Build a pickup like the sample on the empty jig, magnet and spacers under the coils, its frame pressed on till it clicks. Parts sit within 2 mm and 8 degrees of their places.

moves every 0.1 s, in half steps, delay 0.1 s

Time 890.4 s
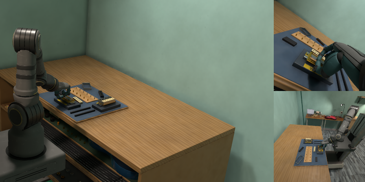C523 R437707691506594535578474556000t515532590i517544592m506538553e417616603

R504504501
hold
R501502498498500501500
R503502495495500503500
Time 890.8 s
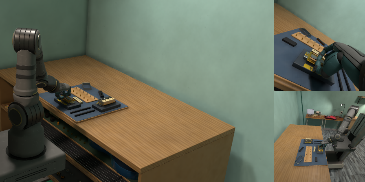C523 R438708691504593537579474556000t515532590i517544592m506538553e417616603

R503504497489500505500
R504504499485500504500
R502502501
hold
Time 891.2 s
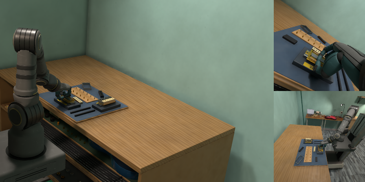C523 R438708691502596529579481558000t515532590i517545592m506538553e418616603

hold
hold
R502500499
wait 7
Rt501504498i500495497
Rt501501499i500499499
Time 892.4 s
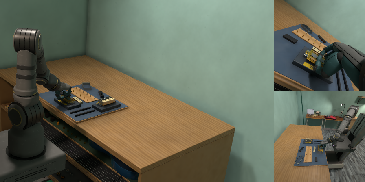C523 R438708691502596529579481558000t515532590i517544592m506538553e418616603

R502502499t500499500i500501500
Rt500498500i500502500
Rt500497500i500502500
Ri500503500
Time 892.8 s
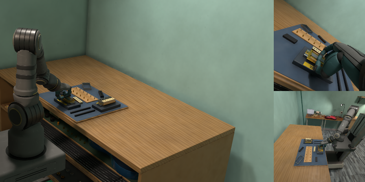C523 R438709691502596529579481558000t515532589i517546592m506538553e418616603

Rt500497501
hold
R502498501t500501501i500502501
R502492501t500501500
R505484505498500501500
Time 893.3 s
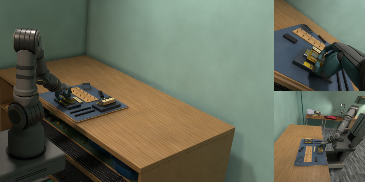C523 R438709691502596529579481558001t515529590i517548591m506538553e418616603

R521478515496506501500i500501500m500499503
R537478531492512502500i499501500m500499506
R557482551488516501500m500499506
R569484564486520502500i499500500m499500505
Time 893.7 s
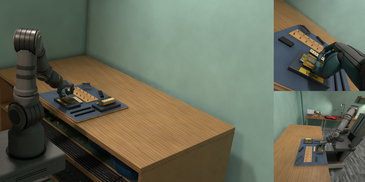C523 R441705693502596526581483556000t515530590i517549592m506536556e417616604

R578490574486522502500t499499501i499500500m499500504
R580494576485522504500
R580500576485522504500
R582502573485522506500
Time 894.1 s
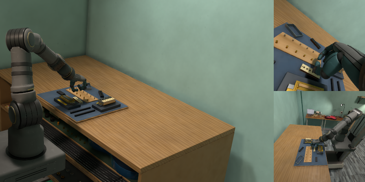C523 R455703706504599516588489545001t515530590i516550592m505536561e408621620

R582506573485522506500
R581508571485522506500
R573514565487520506500
R560518554489518505500
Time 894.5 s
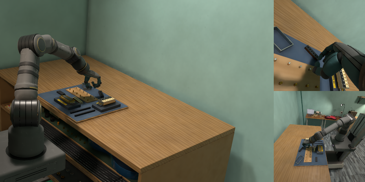C523 R470704720502600505594496533001t514529591i515550592m505536562e415633638

R537514531
hold
hold
hold
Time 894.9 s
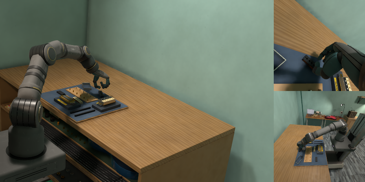C523 R478707727500600500597500525001t514529591i515550592m505536562e422643648

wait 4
R501498498
hold
hold
hold
Rt500499501i499501502
Rt501493507i498510509
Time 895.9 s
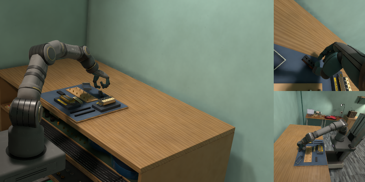C523 R478707727500600500597500525001t514529591i515550592m505536562e421643647

Rt500480513i497525513
Rt499467512i498534509
Rt500469506i500525503
Rt498480499i501514498
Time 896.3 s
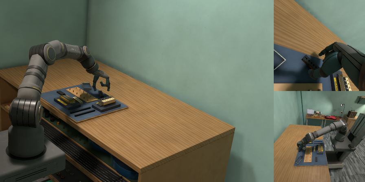C523 R478707727500600500597500525043t514503605i512581606m505536562e421643647

hold
Rt499496499
hold
Rt500501500i500499500
Rt500511501i500494501
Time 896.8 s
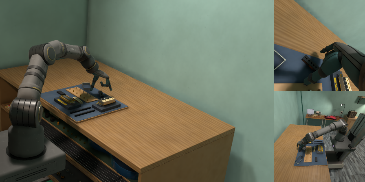C523 R478707727500600500597500525061t513489603i513589604m505536562e421643647

R502500499t500514501i500489501
R502502499t500514501i500486501
R502504499t500513500i500487500
R501504498t500513500i500488500
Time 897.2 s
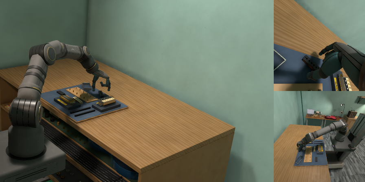C523 R478707727500600500597500525039t513504605i513575605m505536562e421643648

Rt500512500i500488500
R499502498t499500500i500497500
R500502500t500510498i500489498m500500499
R502504499t500500499i500497500m500500501
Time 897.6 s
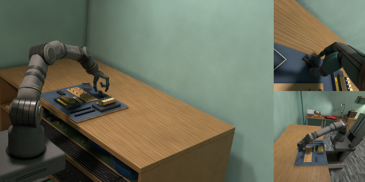C523 R478708727500600500597500525023t513514605i513564605m505536562e421643648

Rt500503500i500496500
R501502498t500505500i500495500m500500501
R501502498t502521495i503479494m500500498
R502504499t500500501i499500500m500501500
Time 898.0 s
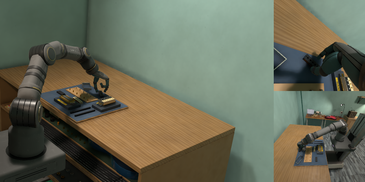C523 R478709727500600500597500525007t513525603i514552604m505536562e421643648

R502504499t500495501
Rt499491502i498511503
R499502498
R501502498
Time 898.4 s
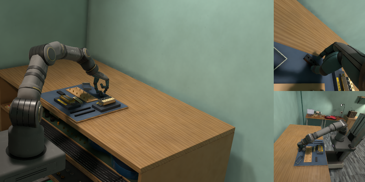C523 R478709727500600500597500525014t513521604i513558605m505537562e421644648

R502504499
R502506499
R502510499
R501510498
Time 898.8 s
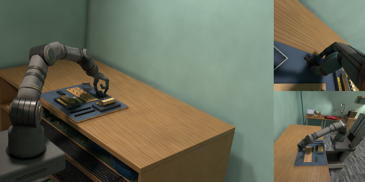C523 R478711727500600500597500525015t513520604i513559606m505537562e421644648

hold
hold
hold
Rt500504500i500496500
Rt500505500i500494500
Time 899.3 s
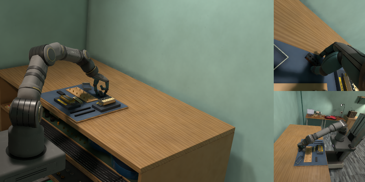C523 R478712727500600500597500526015t513520604i513559606m505537562e421644648

Rt500505500i500494500
Rt500504500i500494500
Rt500504500i501493500
Rt500501500i500497499
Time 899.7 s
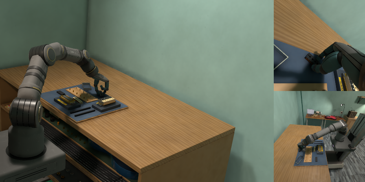C523 R478712727500600500597500525007t513525605i513552606m505537562e421644648

Rt500505498i501494497m500500499
Rt501509497i502490496m500500497
R500498500t501512496i502489496
R502490499i501490497m500500497
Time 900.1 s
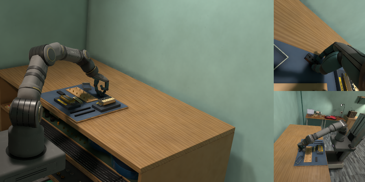C523 R478712727500600500597500525006t513525604i514551605m505537560e421644648

R499480496m500500497
R488464485500494500500t501510497
R471454468500486500500m500500497
R449452449500478500500
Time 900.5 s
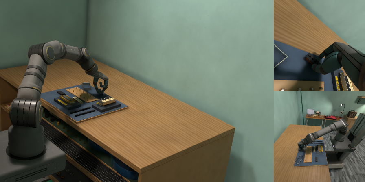C523 R476707726500600500596500528005t513526604i513551605m505537557e421642647

R432460433500472500500
R421470422498470501500m500500498
R418478416499470502500
R416484417499470502500
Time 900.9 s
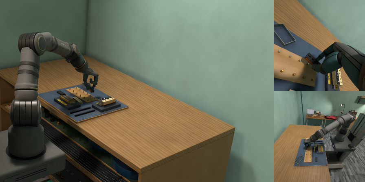C523 R463700713501600500590499544005t513526604i513551605m505538555e415628633

R416490417498470501500m500500498
R419494420498472501500
R424500425498474501500
R438508438499478502500
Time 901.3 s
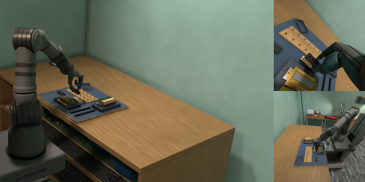C523 R447699698500600501580499561005t513526604i513551605m505538553e415618613

R455514454498482501500
R475514476
R491512490
hold
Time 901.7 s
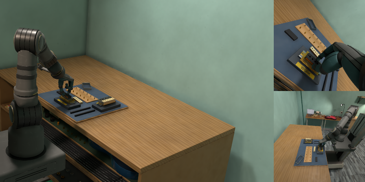C523 R439701690500600500573499568005t513526604i513551605m505537553e419615602

hold
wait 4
R502500501
hold
hold
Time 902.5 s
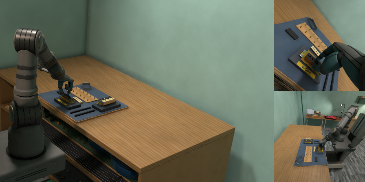C523 R439702690500600500573500568005t513526604i513551605m505537553e418616603

hold
hold
R502500499502498499500
R504502499503498497500
R504502499
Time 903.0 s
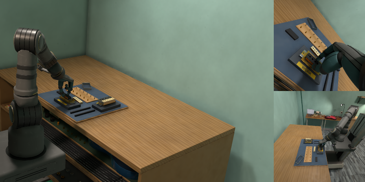C523 R440702690501600501573499569005t513526604i513551605m505537553e418616602

R502502499
R502504501
R502506499
R502508499
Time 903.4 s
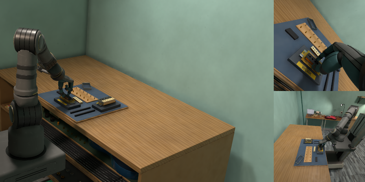C523 R440703691502600501573498569005t513526604i513551605m505537553e418616603

R502510499
hold
hold
hold
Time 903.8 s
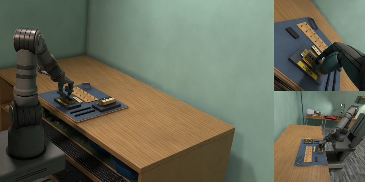C523 R440704691502600501573498569005t513526604i513551605m505537553e418616604

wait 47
Rt500509498
R502498499t500504499i501495499
Rt500499500i500501500
R502496499i500501500
R502488499t500499500i500502500
R502480499500498500500t500498500i500502500
R502478501500486500500t500496500i500504500
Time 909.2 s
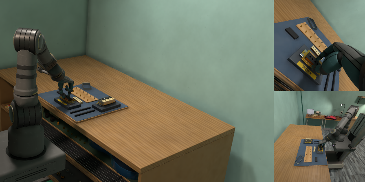C523 R440703690502600501573498569009t513524604i513553606m505537553e418616603

R505480505500472500500t500490500i500510500m500499504
R510484508498462501500t500486500i500514499
R515488510499460502500t500483500i500517499m500500505
R516492514501458502500t500481500i500518500m500500505
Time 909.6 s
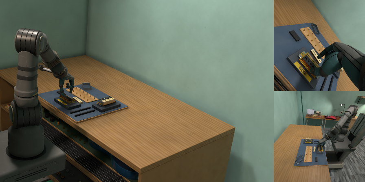C523 R441699691501600501559499581025t513513604i513565605m505536556e420615600

R518496514501458502500t500484500i500516500m500500505
R518498514500458500500m500500504
R518500514500460500500t500496500
R520502513500460500500
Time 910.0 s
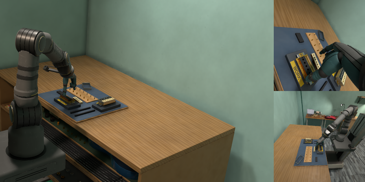C523 R444699694500600501535499593053t513495604i513583605m505537562e421615601

R520504513500460500500
R519504516500458500500
R514506515500458500500
R514508515500458500500
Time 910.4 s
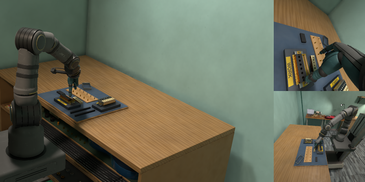C523 R447700697500600500510500599053t513495605i513584605m505537562e419616606

R514510513502458499500
R514512513502458501500e501514549
R513512511501458502500
R513514511500458500500
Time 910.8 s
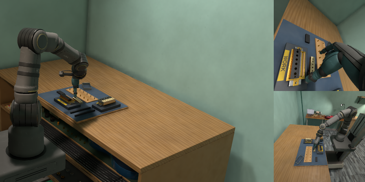C523 R449702699500600501483499599053t513495605i513584605m505537562e420618614

R513516509500460500500
R510518508500460500500
R507520504500460500500
R507520502500460500500
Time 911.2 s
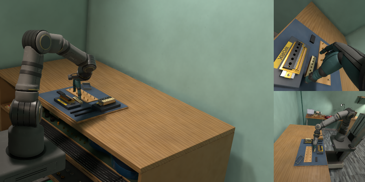C523 R451705701500600500458500591053t513495605i513584605m505537562e421622623

R504520501500462500500
R504514501500474500500
hold
R502500499
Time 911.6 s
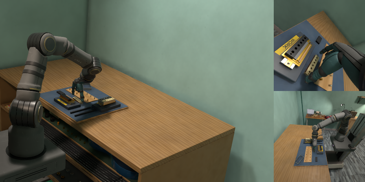C523 R452708702500600500440500580053t513495605i513584605m505537562e424626630

hold
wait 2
R501508498
R501516498
R502520499
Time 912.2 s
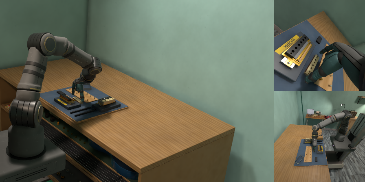C523 R452709702500600500440500580053t513495605i513584605m505537562e425626630

R502516499
hold
R502502499
hold
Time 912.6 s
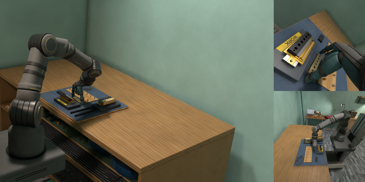C523 R452712702500600500440500580053t513495605i513584605m505537562e425627631

hold
Rt500504500i500494500
hold
Rt500504500i500495500
Rt500503500i500495500
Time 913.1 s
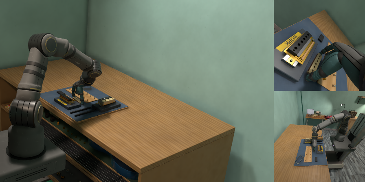C523 R452712702500600500440500580046t513499605i513578605m505537562e425627631

Rt500504500i500494500
Rt500500499i500498500
Rt500505501i500495501m500500499
Rt500510501i500492501m500500497
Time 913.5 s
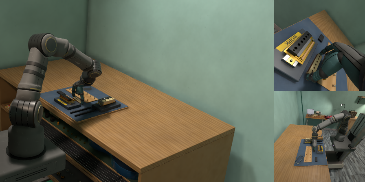C523 R452712702500600500440500580045t513499604i513576605m505537562e425627631

Rt500512501i500489500
Rm500500497
R502496499m500500497
R501488498
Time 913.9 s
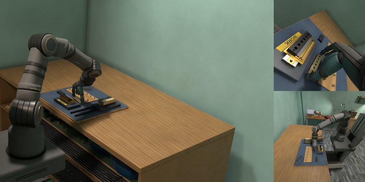C523 R452712702500600500440500580043t512500605i512575605m505537559e425627631

R499474496500498500500m500500497
R494456491500494500500
R483448484500490500500
R469446471500488500500m500500498
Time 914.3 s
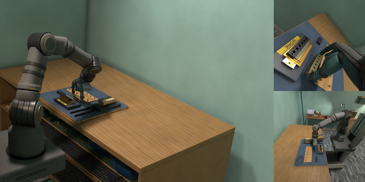C523 R451706701501600501438500578043t512500605i512575605m505537555e425625629

R462460465499488502500
R462478465499490502500
R472496474m500501499
R486506485
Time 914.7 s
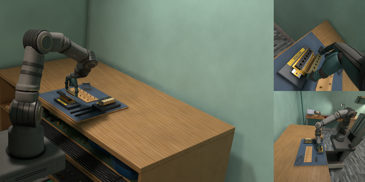C523 R444700695500600500433500574043t512500605i512575605m505537554e423621621

hold
R500504500
hold
R502500499500498500500
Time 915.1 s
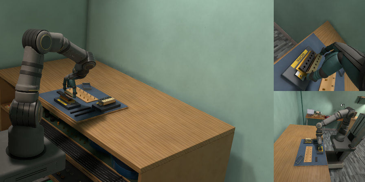C523 R443701694500600500432500574044t512500605i512575605m505538553e422620619

hold
hold
R500502500e493502504
R500504500
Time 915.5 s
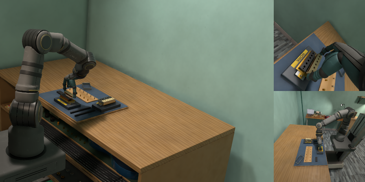C523 R443701694500600500432500573044t512500605i512575605m505538553e422620620

R498508501
R498506501
R499506498
R499504498
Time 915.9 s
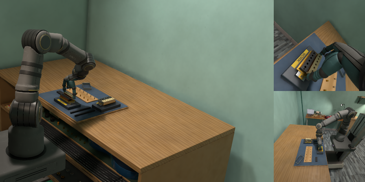C523 R443702694500600500432500573044t512500605i512575605m505538553e422621621

R502506499
R502508499
R502508499
hold
